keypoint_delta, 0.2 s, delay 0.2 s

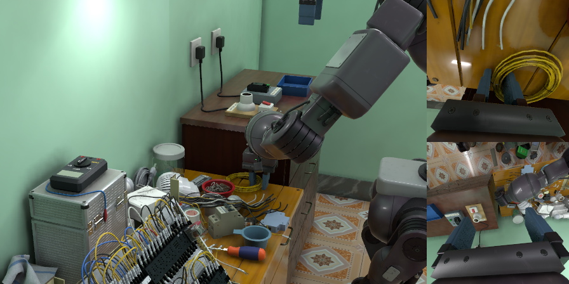R 257 211 1458, 0 100 0, -33 0 -94, 94. L 153 706 1489, 0 100 0, -94 0 33, 26. Camera 720, 1 36 93, 100 -2 0

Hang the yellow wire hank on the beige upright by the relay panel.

L500478501525500491475500509
